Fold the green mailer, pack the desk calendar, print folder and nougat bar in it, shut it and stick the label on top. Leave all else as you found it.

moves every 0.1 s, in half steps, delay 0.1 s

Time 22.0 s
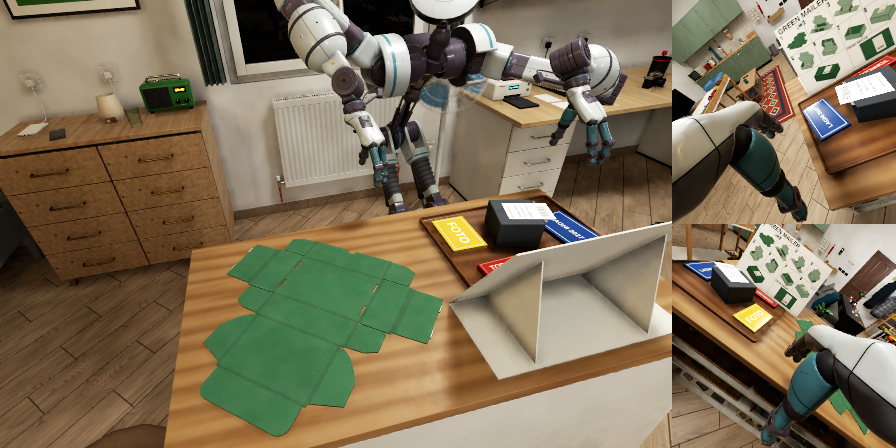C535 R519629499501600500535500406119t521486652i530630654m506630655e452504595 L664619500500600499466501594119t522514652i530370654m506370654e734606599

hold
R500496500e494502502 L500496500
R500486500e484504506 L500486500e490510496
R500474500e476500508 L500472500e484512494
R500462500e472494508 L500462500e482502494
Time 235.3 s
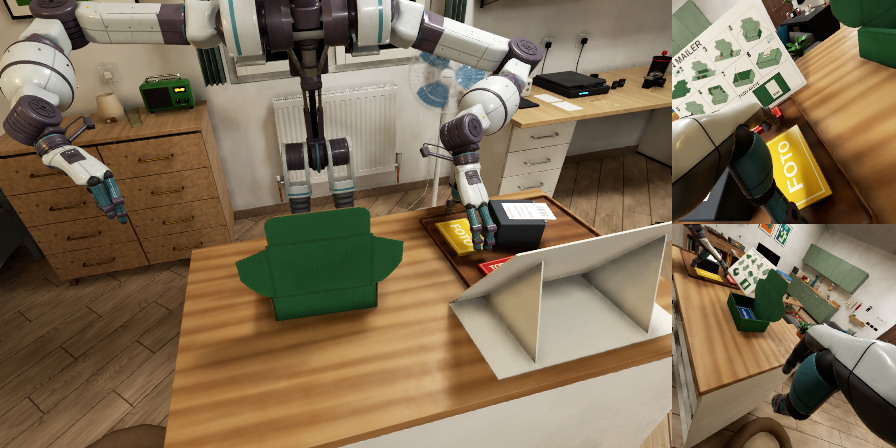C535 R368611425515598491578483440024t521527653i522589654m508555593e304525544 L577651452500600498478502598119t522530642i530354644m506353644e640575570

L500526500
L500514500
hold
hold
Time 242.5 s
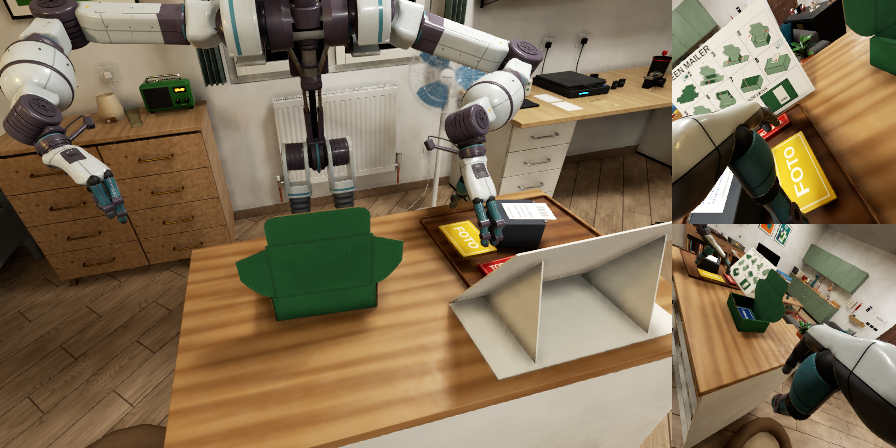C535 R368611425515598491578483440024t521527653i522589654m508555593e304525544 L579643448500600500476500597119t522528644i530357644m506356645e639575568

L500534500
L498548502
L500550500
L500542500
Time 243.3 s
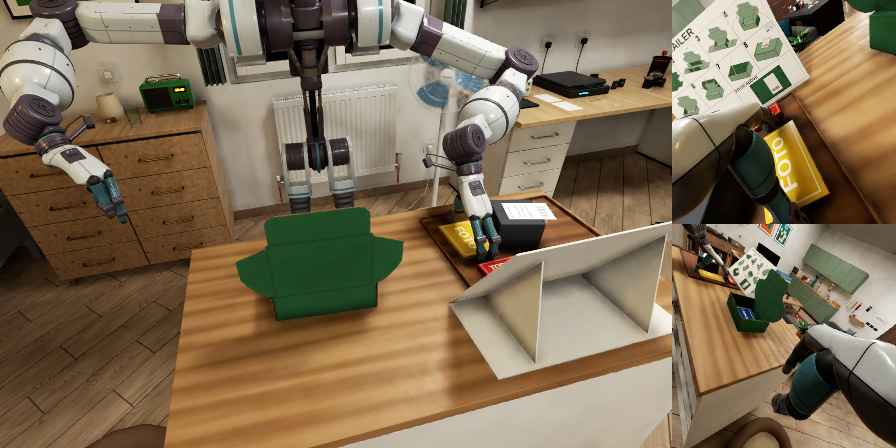C535 R368611425515598491578483440024t521527653i522589654m508555593e304525544 L579656448500600500476501597119t522528644i530357644m505356645e637581568

L500504500m501501501
Lt500498501i500499500
Lt500494503i500503503m500504504
Lt500491505i500507505m500508506
Lt500490506i500510506m500511507
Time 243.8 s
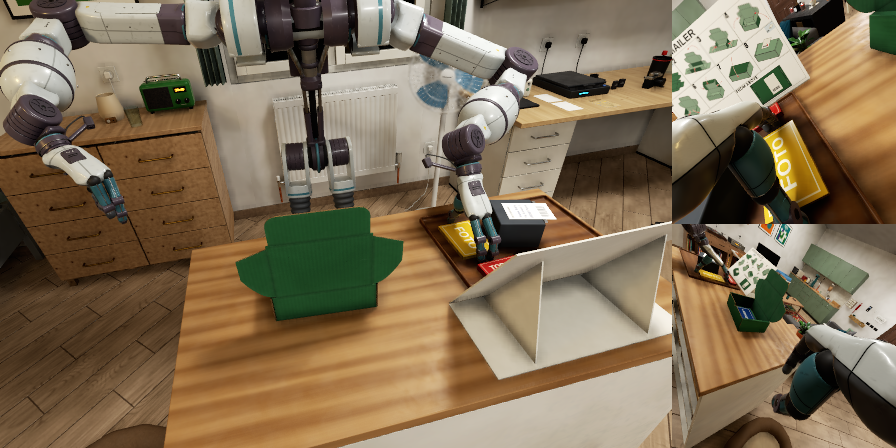C535 R368611425515598491578483440024t521527653i522589654m508555593e304525544 L579656448501600499476501597119t522526645i530357645m506356646e637581568

L500504502502500502500t500503498i500511506m500514507
Lt500506496i500504503m501516506
Lt500496501i500501500m501504500
Lt500488505i500501499m501504499
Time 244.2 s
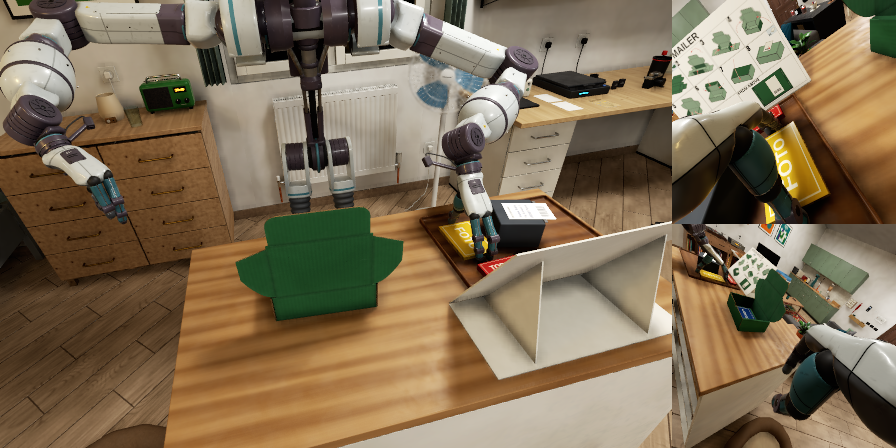C535 R368611425515598491578483440024t521527653i522589654m508555593e304525544 L579654447501600497476503597119t522525646i530366652m505361652e638581569

L498508504t500485506i500503500m500505500
L500504502t500488505i500505502m500508502
L500504500t500491503i500507502
hold
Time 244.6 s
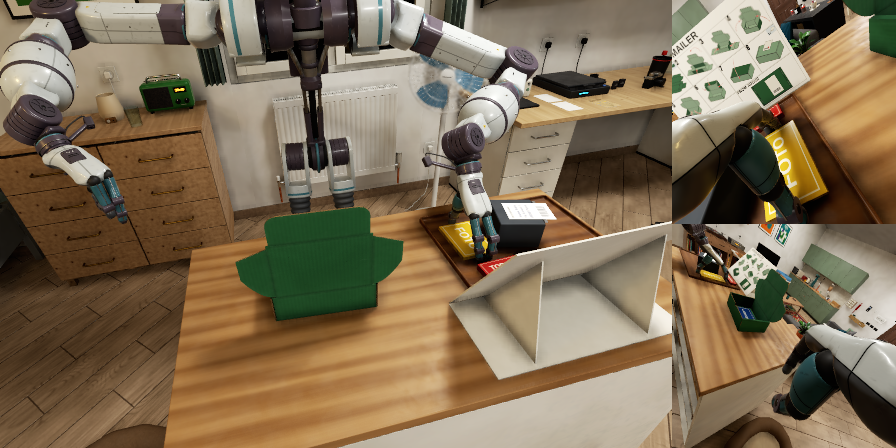C535 R368611425515598491578483440024t521527653i522589654m508555593e304525544 L579655448500600498476502597119t521520649i530363650m506361650e638581569

hold
hold
L500504502
Lt501493503i499508503
hold
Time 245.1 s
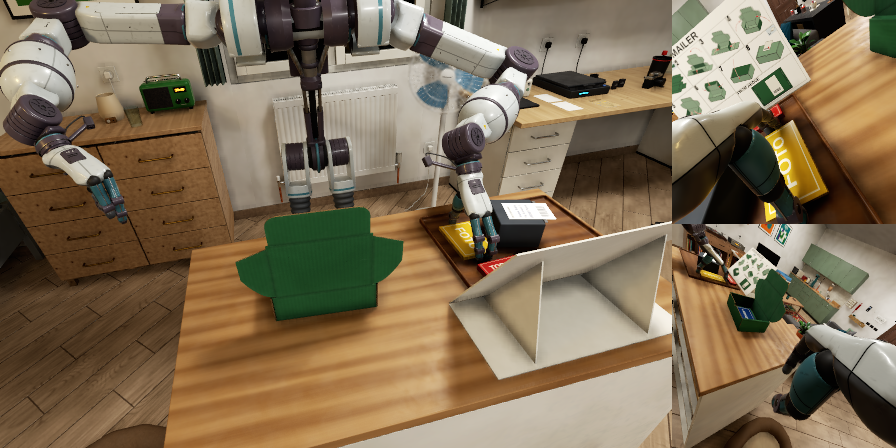C535 R368611425515598491578483440024t521527653i522589654m508555593e304525544 L579655447501600498476502597119t521520648i530364650m506362650e638581569

hold
hold
L498502502502500494500
L498504502504500490500
L498504502
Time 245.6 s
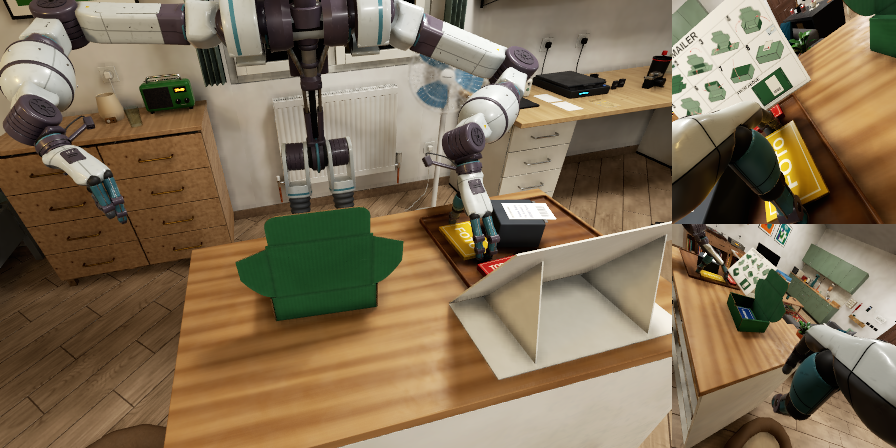C535 R368611425515598491578483440024t521527653i522589654m508555593e304525544 L579654448503600498476502597119t521521649i530365650m506364651e637582568

L498504502504500498500
L500504502
hold
hold
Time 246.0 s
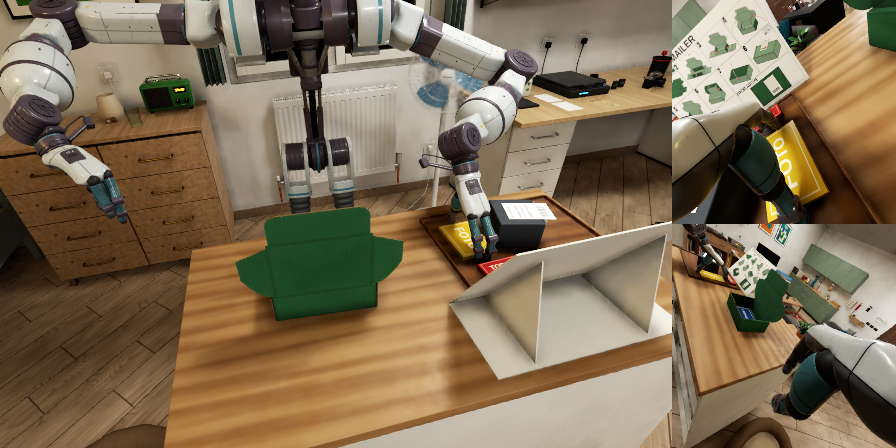C535 R368611425515598491578483440024t521527653i522589654m508555593e304525544 L579654448505600500476502597119t522521649i530365650m505364651e637582567

hold
L500502502
L500500502
L500498502
L500496500
L502494500
L502492500
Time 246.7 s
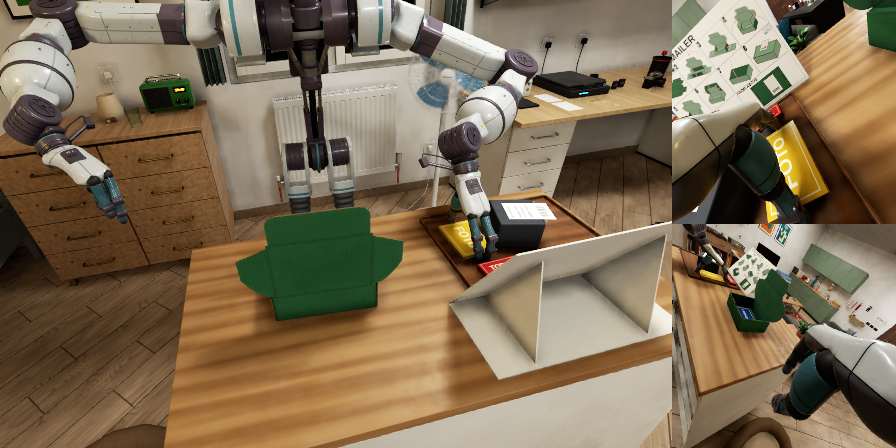C535 R368611425515598491578483440024t521527653i522589654m508555593e304525544 L579654448505600500476501597119t522521649i530365650m505364651e637582567

L500490500
L498490500
L500490500
hold
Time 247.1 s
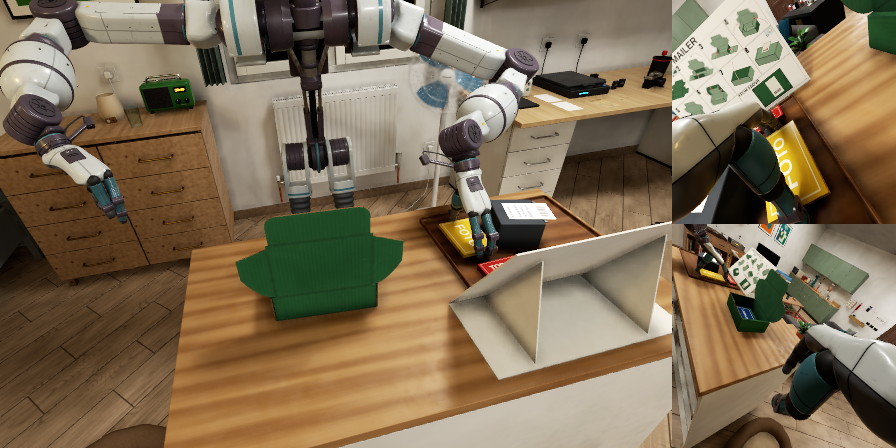C535 R368611425515598491578483440024t521527653i522589654m508555593e304525544 L579652448505600500476501597119t522522649i530365650m505365651e637581567

L500498500
hold
Lt499491502i500508502m500502500
L500496500
L500482500
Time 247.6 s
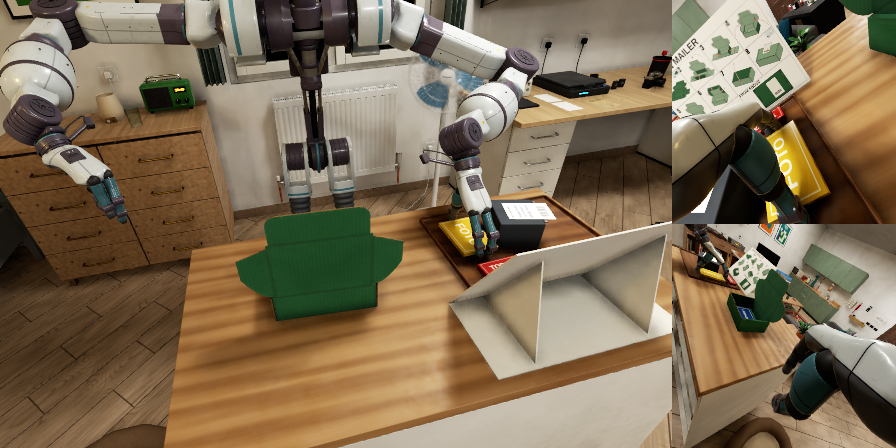C535 R368611425515598491578483440024t521527653i522589654m508555593e304525544 L579651448505600501476501597119t521522648i530366650m505365651e637581567

L500460500
L500432498
L498412496500502500500
L486406492500508500500
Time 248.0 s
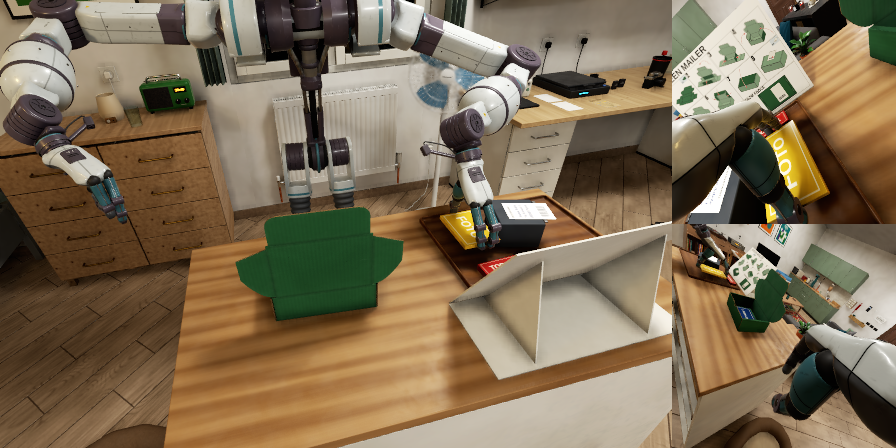C535 R368611425515598491578483440024t521527653i522589654m508555593e304525544 L579641448505600500476501597119t521521648i530365650m506364651e639576566

L470414486502514500500
L446444477502524500500
L430474471500532500500e487522454
L424496469500536502500
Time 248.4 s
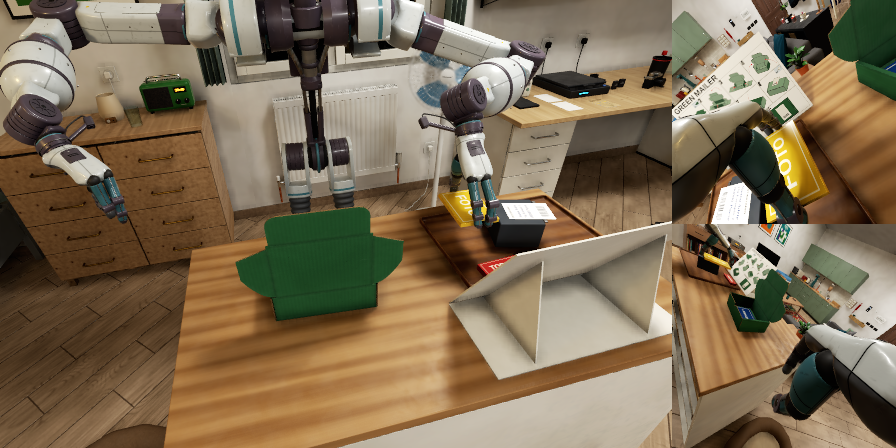C535 R368611425515598491578483440024t521527653i522589654m508555593e304525544 L571626444505600500489501599119t521521648i530365650m506364651e638577559

L424500469500538502500
L424500469500538502500
L424500471500538502500
L428500471500538502500
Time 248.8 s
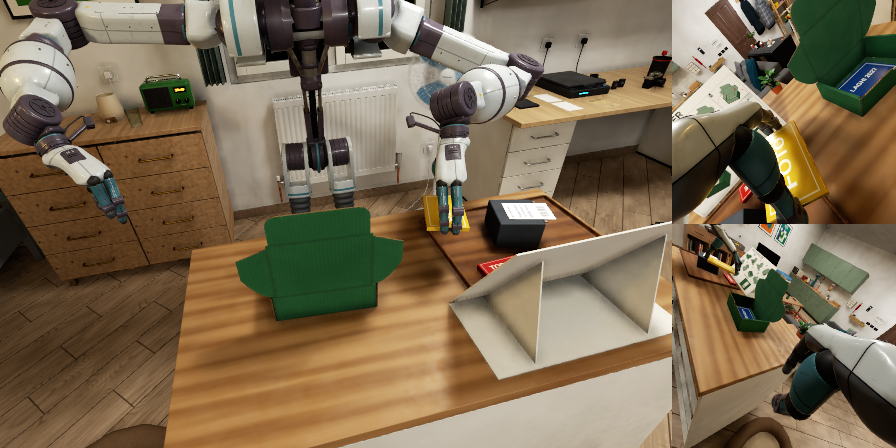C535 R368611425515598491578483440024t521527653i522589654m508555593e304525544 L555626438505600499516500599119t521521648i530365650m506364651e633584548

L428500469500538502500
L428500471498538502500
L430500471498538502500
L430502471500538502500
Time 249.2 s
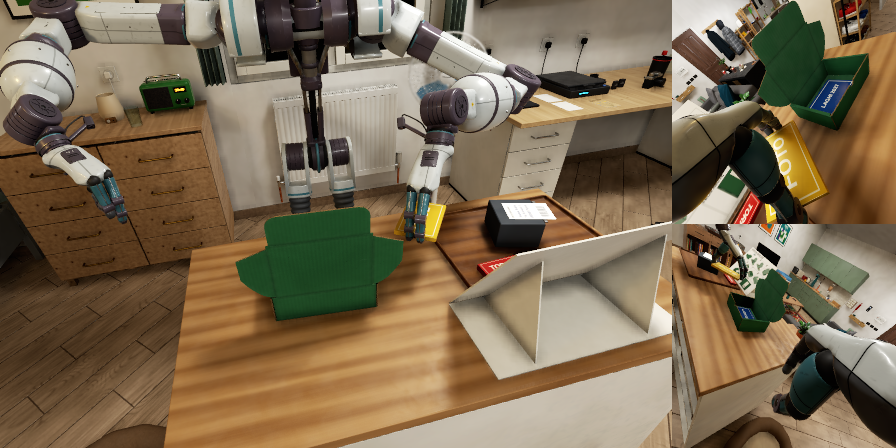C535 R368611425515598491578483440024t521527653i522589654m508555593e304525544 L540626431504600497543501590119t521521648i530365650m506364651e627589537

L430500471500538502500
L430500473500538502500
L430500473500536502500t501491503i499507503e463506441
L430500471500536502500
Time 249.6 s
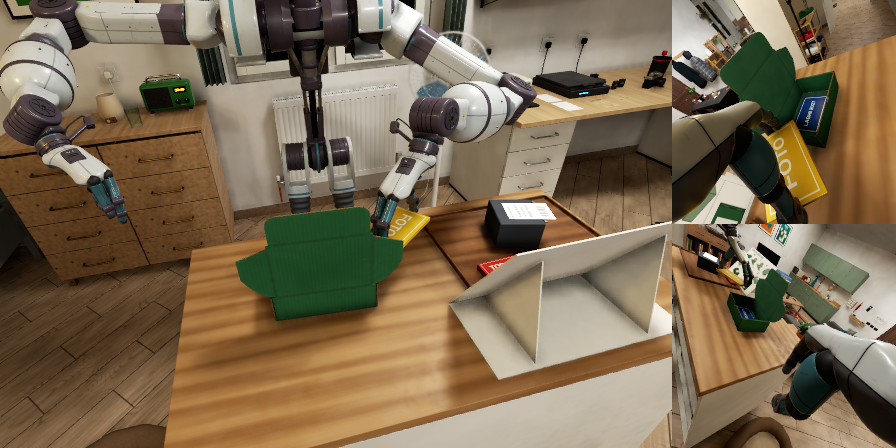C535 R368611425515598491578483440024t521527653i522589654m508555593e304525544 L527626426503600497564501577119t521521648i530365650m506364651e621591528

L428500471500538502500
L428502471500538502500
L428500469500538502500
L426498469500538502500
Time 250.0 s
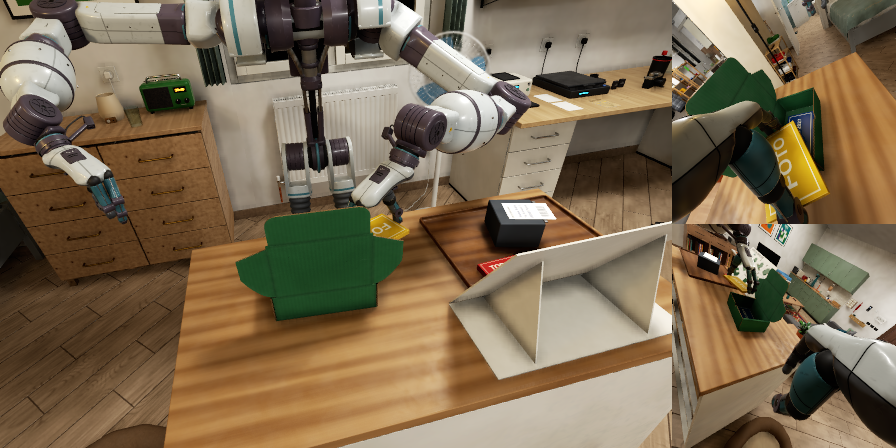C535 R368611425515598492578483440024t521527653i522589654m508555593e304525544 L512627420501600496582501557119t522521648i530365651m505364651e611593514

L424502471500538502500
L424500469498536502500
L426502469498534500500
L432516473500530500500
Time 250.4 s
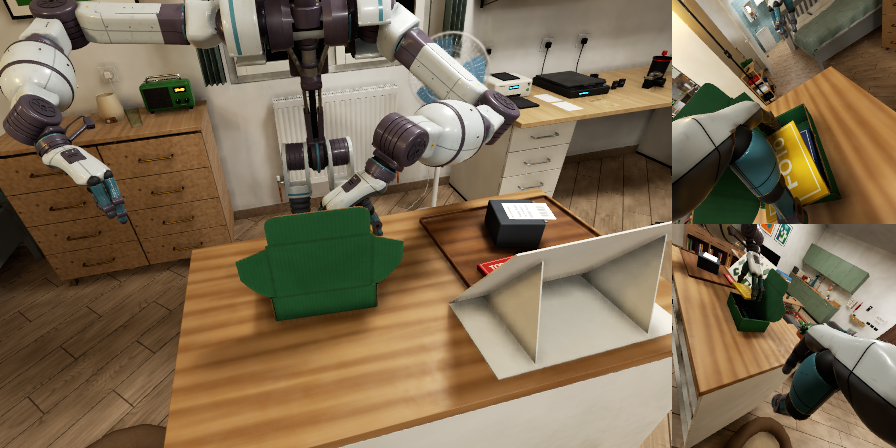C535 R368611425515598491578483440024t521527653i522589654m508555593e304525544 L497627413499600496595502532119t522521648i530365651m505364651e598594500

L444534479500524500500
L468560490500514500500
L488576498498506502500
L498582502e492530514
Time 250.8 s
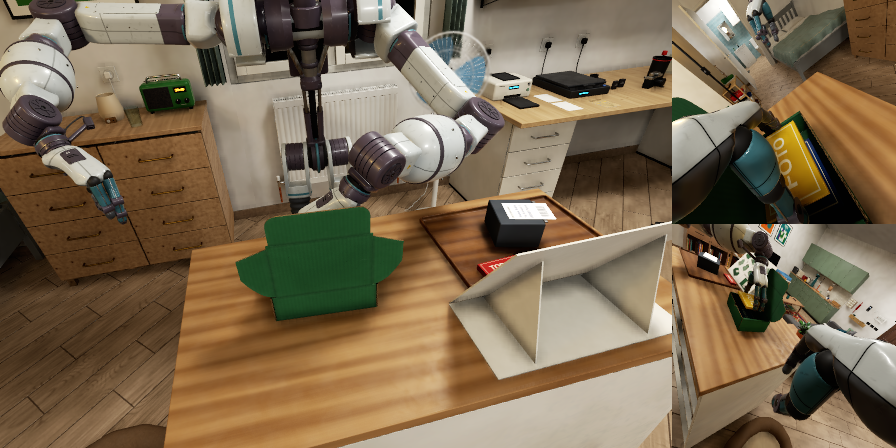C535 R368611425515598491578483440024t521527653i522589654m508555593e304525544 L485636408499600496599501514119t522521648i530365651m505364651e586598493

L500574502
L500556500
L500540502
L500520502
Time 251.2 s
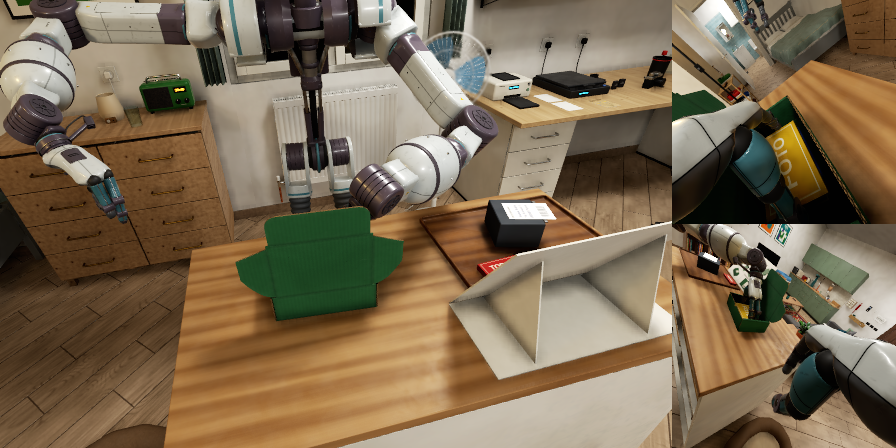C535 R368611425515598491578483440024t521527653i522589654m508555593e304525544 L485649408498600496599503514119t522521648i530365651m505364651e585602495

hold
hold
hold
hold
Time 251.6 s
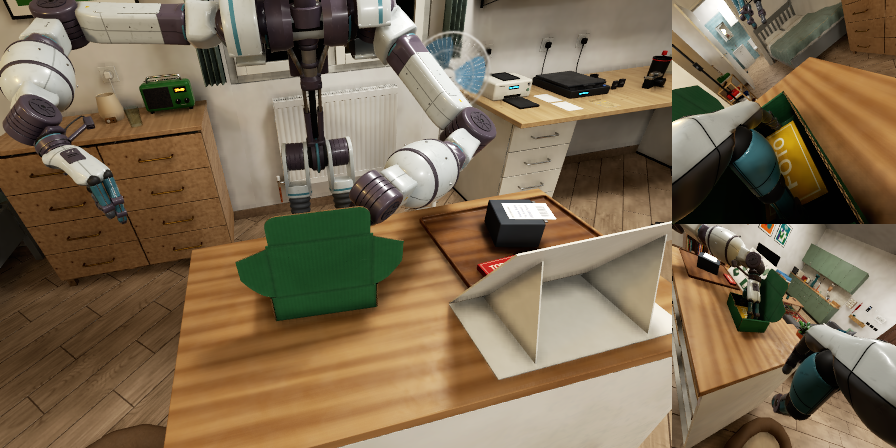C535 R368611425515598491578483440024t521527653i522589654m508555593e304525544 L485652408498600495599503514119t522521648i530365651m505364651e584603496

Lt500496501i500504501m500501500
L500498498t500499500i500501500m500500501
L500496498t500501500i500499500m500499500
L500496500t500502499m500499499
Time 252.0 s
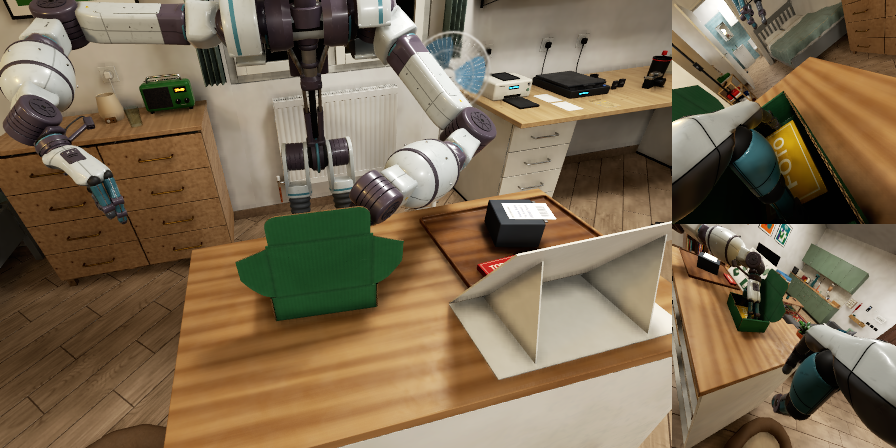C535 R368611425515598491578483440024t521527653i522589654m508555593e304525544 L485652408498600495599503514119t522522648i530363650m505363651e584603496

Li500500499
Lt500501498i500498498m500498498
L500500500t500504497i500494496m500495496
Lt497505497i500493496m500494496
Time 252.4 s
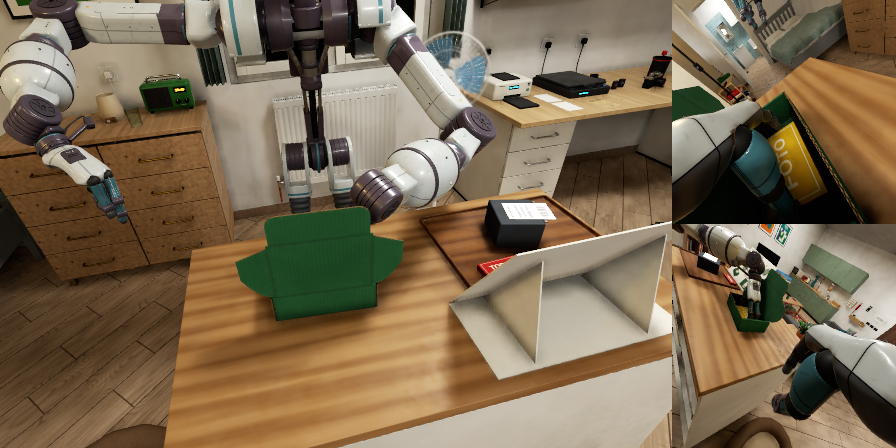C535 R368611425515598491578483440024t521527653i522589654m508555593e304525544 L485652408498600495599503514119t522524646i530361648m505361648e584603496

hold
L500496500t501502499
L500482500t501503498i500497498m500497498
L500462498
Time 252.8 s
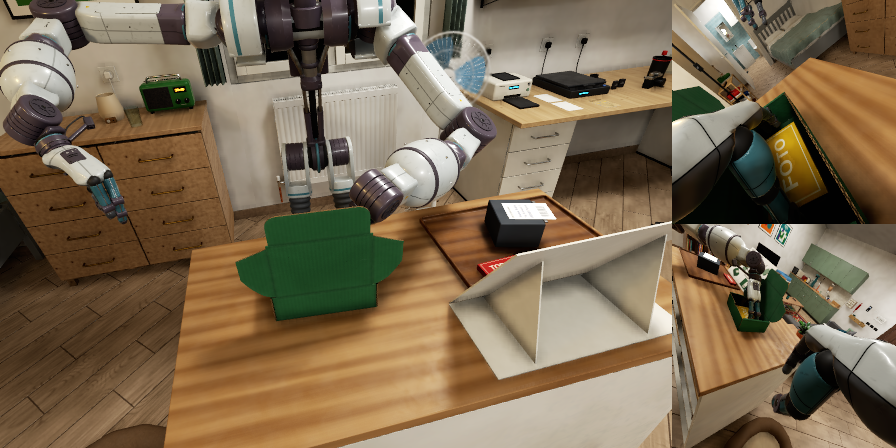C535 R368611425515598491578483440024t521527653i522589654m508555593e304525544 L485650408498600495599503514119t521529644i530356645m505356645e585603496

L500432498t500501498
L502414500t501500499
L506410500502500498500
L516422500
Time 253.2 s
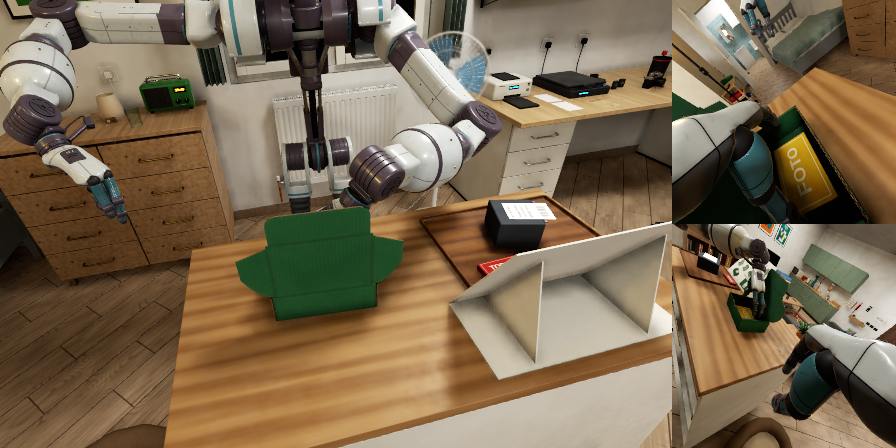C535 R368611425515598491578482440024t521527653i522589654m508555593e304525544 L485636408498600495599503514119t521529642i530354644m505354644e586599494

L540446505502500500500
L566470509e548478521
L590488511504498500500
L604494514
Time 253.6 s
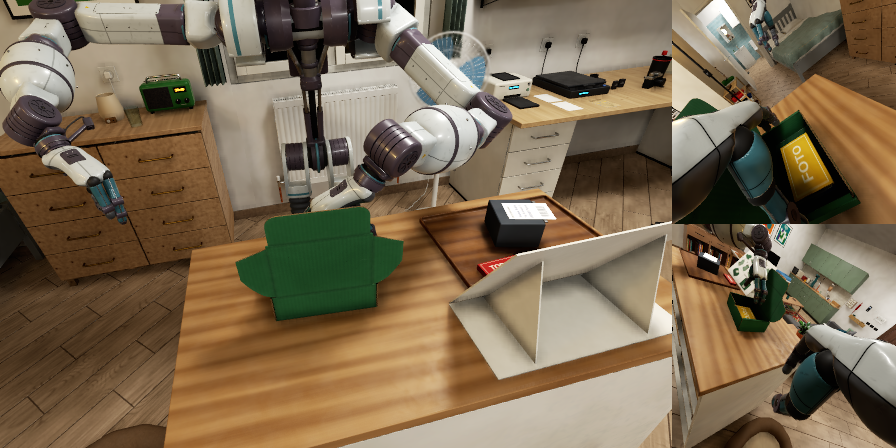C535 R368611425516598491578482440024t521527653i522589654m508555593e304525544 L498626410499600496599502515119t521530642i530354644m505354644e595592496

L608502516504498502500
L608504516504496502500
L610502514
L610500514502498498500e555480549
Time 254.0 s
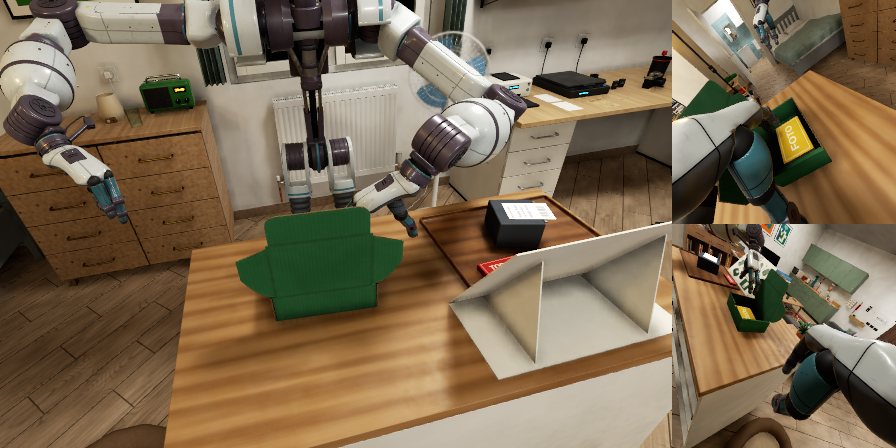C535 R368611425515598491578482440024t521527653i522589654m508555593e304525544 L518626413497600498599503516119t521530642i530354644m505354644e605591505

L610502516504498498500e551478547
L610502514504496500500e547478547
L610502514
L610502514504498500500
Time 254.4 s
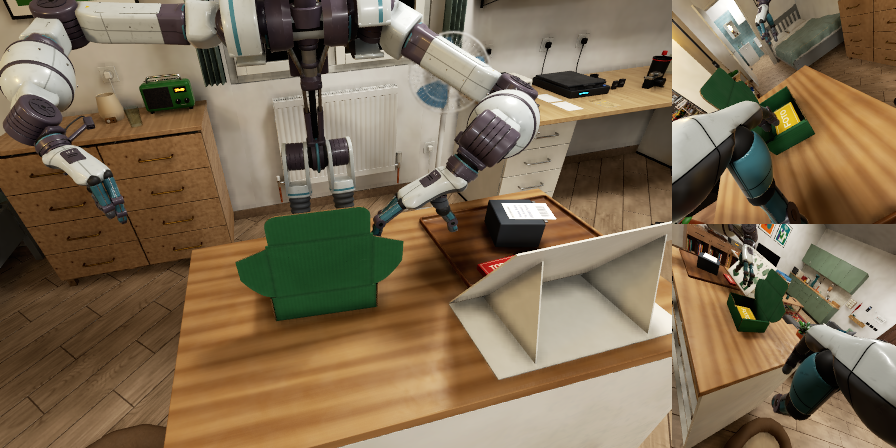C535 R368611425515598491578482440024t521527653i522589654m508555593e304525544 L541626416497600499598503519119t521530642i530354644m505354644e616587515

L610502510504496500500
L610500506502494498500
L610500504502494498500
L608500502500494500500e526478528
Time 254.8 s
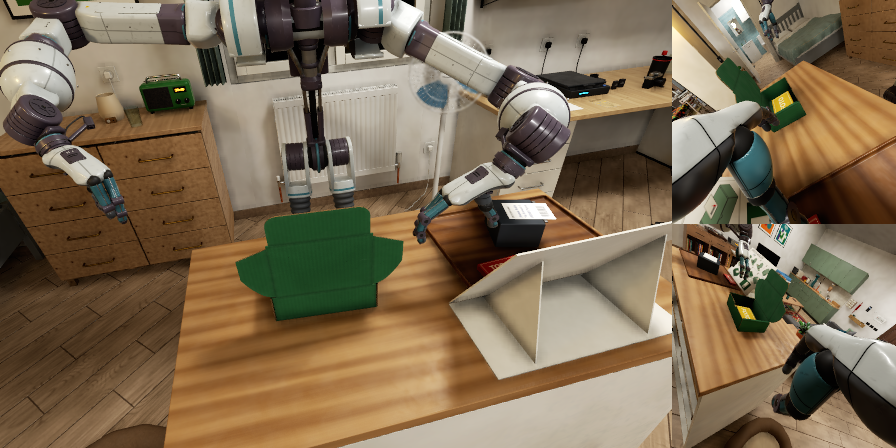C535 R368611425515598491578482440024t521527653i522589654m508555593e304525544 L567626419497600501598503522119t521530642i530354644m505354644e625583526

L610502500500494498500e524476524
L606502500500494498500e518480520
L594510499502494498500e512488514
L578520499502494498500
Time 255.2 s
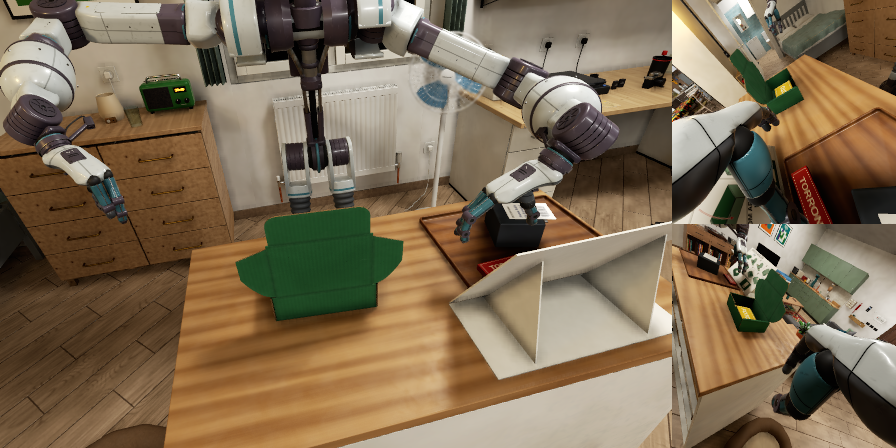C535 R368611425515598491578482440024t521527653i522589654m508555593e304525544 L586626419497600500597503525119t521530642i530354644m505354644e628580530

L550546499
L526562498
L508564500
L502548502
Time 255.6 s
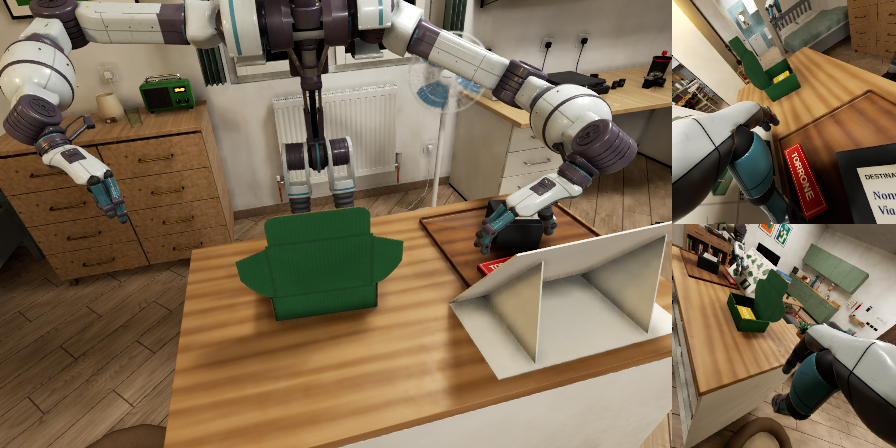C535 R368611425515598491578483440024t521527653i522589654m508555593e304525544 L596637419497600502596502527119t521530642i530354644m505354644e628581531

L498526502
L498510500
L498500500498500500500
hold
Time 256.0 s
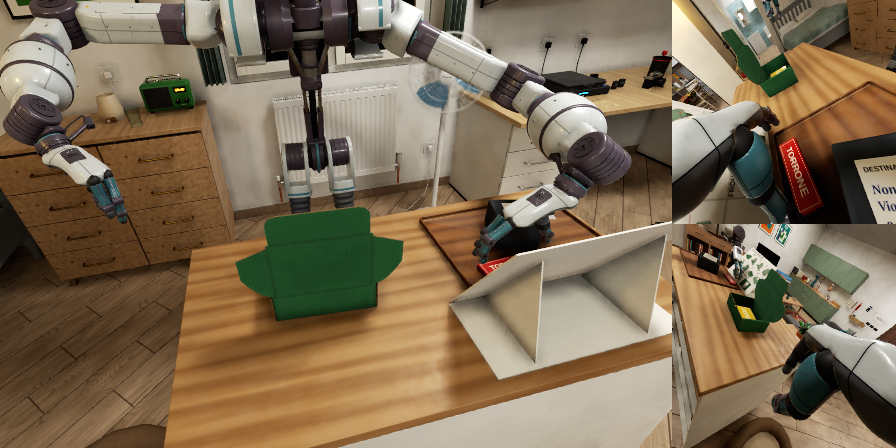C535 R368611425515598491578483440024t521527653i522589654m508555593e304525544 L596641419498600501596502527119t521530642i530354644m505354644e627584532

hold
L502516500500498500500
L502536502
L502554504500496500500
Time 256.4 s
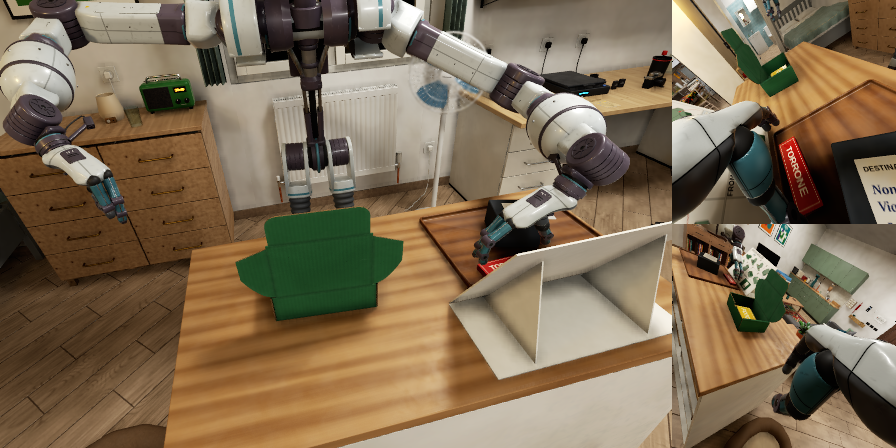C535 R368611425515598491578483440024t521527653i522589654m508555593e304525544 L596645419498600501596502528119t521530642i530354644m505354644e627585532

L502558502e494516502
L502550502500498500500e494512500
L500536500
L498518500
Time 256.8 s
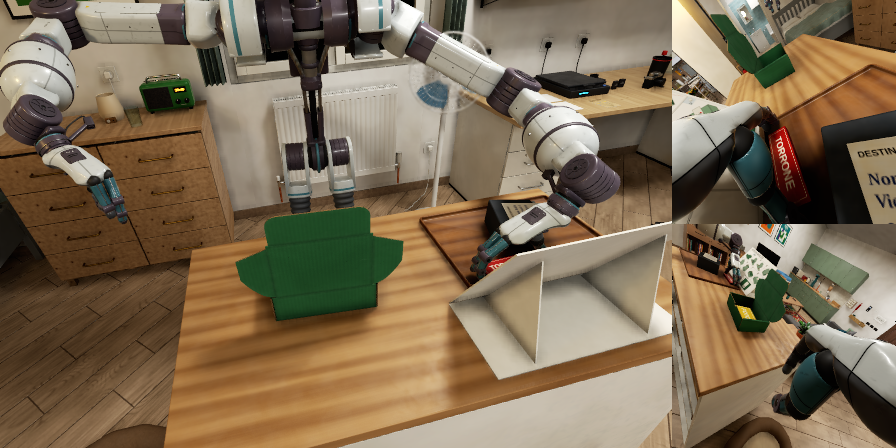C535 R368611425515598491578483440024t521527653i522589654m508555593e304525544 L596655419497600501595502530119t521530642i530354644m505354644e625588532

hold
hold
Lt500499501i500503502m501501501
Lt500495504i500507505m501505504
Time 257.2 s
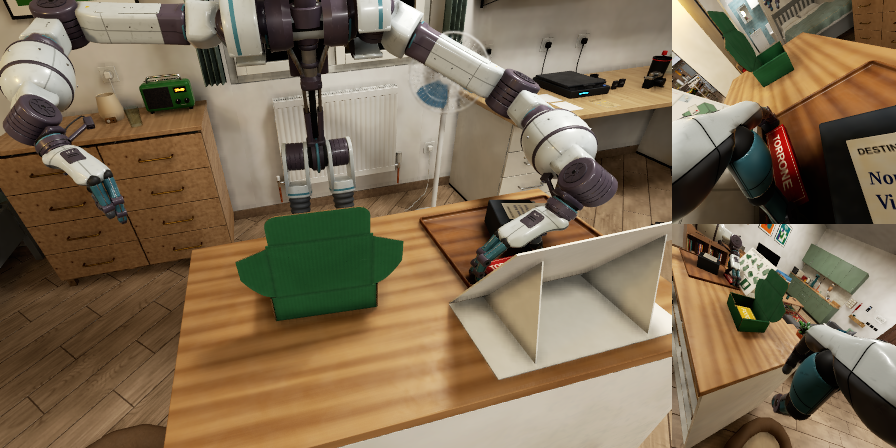C535 R368611425515598491578483440024t521527653i522589654m508555593e304525544 L596656419498600501595502530119t521530642i530354644m505354644e625588532

Lt500492506i500510506m500508506
Lt500489507i500511507m500510507
L502504502i500511506m500513507
L502508502t500502498i500501500m500515505
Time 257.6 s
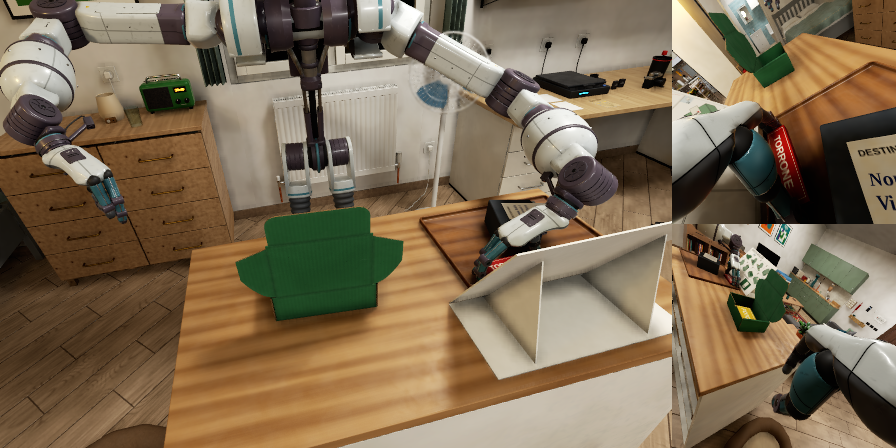C535 R368611425515598491578482440024t521527653i522589654m508555593e304525544 L596655419497600500595503530119t521525647i530363651m506360651e625588533

Lt500500498i500507502m500504500
L504508500t500486505i500508503m500503500
L504506500t500480507i500509503m500504500
L502504500t501480507i500510503m500506501
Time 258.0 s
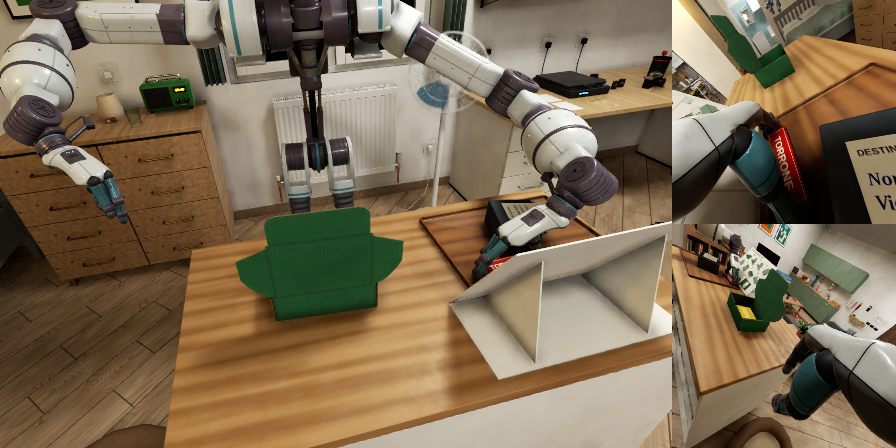C535 R368611425515598491578483440024t521527653i522589654m508555593e304525544 L596655419496600500595503530119t521524647i530365651m506361651e625588533

L500504500t501483505i499512504
Lt501484505
L502502500
hold
L502504500
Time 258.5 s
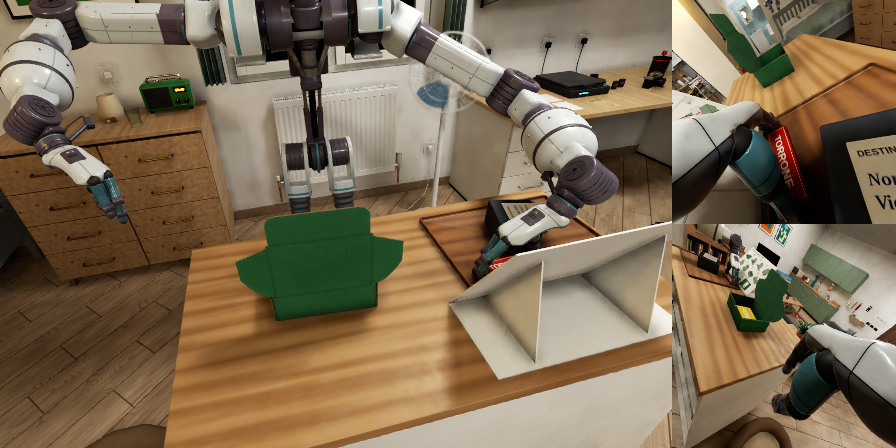C535 R368611425515598491578483440024t521527653i522589654m508555593e304525544 L596654419497600500595502530119t521521648i530363651m506363650e625588533

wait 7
L500498500
L500492500
L500474500
L500452500
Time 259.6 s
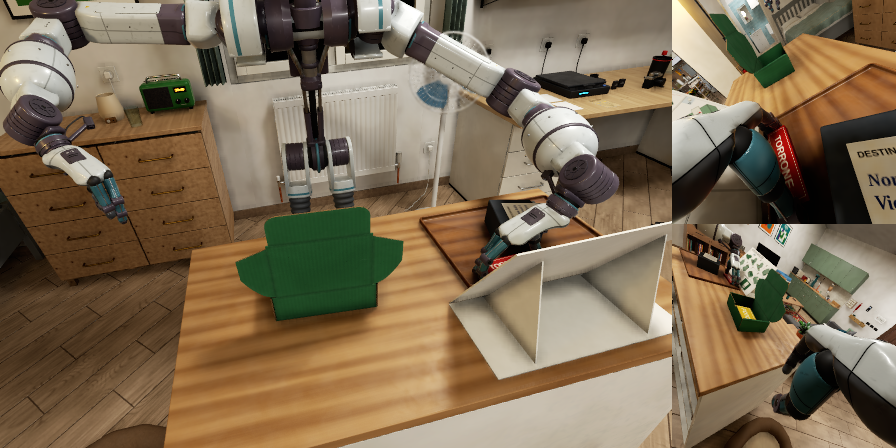C535 R368611425515598491578483440024t521527653i522589654m508555593e304525544 L596654419498600501595502530119t521521648i530363651m506364651e625588533

L500426500
L498410500
L488404500
L472414500500502500500e510470494
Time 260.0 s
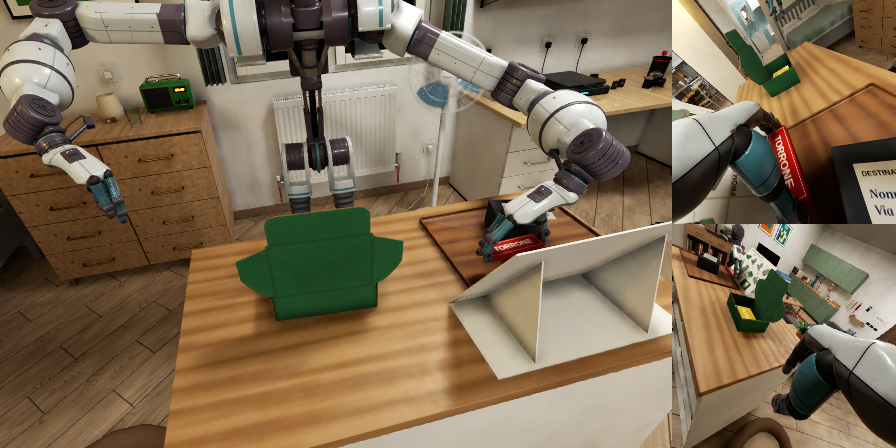C535 R368611425515598491578482440024t521527653i522589654m508555593e304525544 L596637419498600500595502530119t521521648i530363651m506364651e628583533

L446440499502504500500e502482488
L422464499502506500500e494496484
L402488500500506502500e488510482
L394496500500506502500t500486504i499514505m501503501
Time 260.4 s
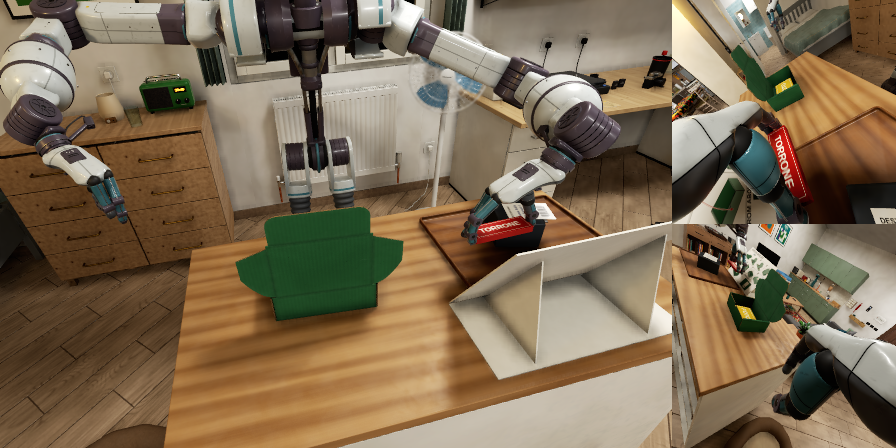C535 R368611425515598491578483440024t521527653i522589654m508555593e304525544 L580626419498600501596502526119t521521648i530363651m506364651e628580531

L392500502500506500500
L392502500500506500500
L392502496498506502500
L392502494500506502500t500496501m499502500e471518462
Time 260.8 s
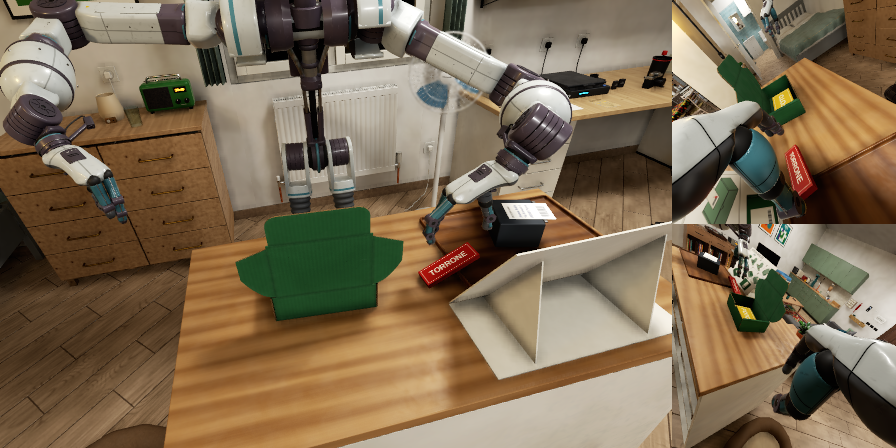C535 R368611425515598491578483440024t521527653i522589654m508555593e304525544 L561626419499600501597501523117t521508652i529376655m506366652e625583526

L396502490500504500500t500511497i501497499m499499500e467514457
L432500491t500509499m500502502e476510472
Lt500505500i500498499m500505503e490506490
Lt500498502m500504503
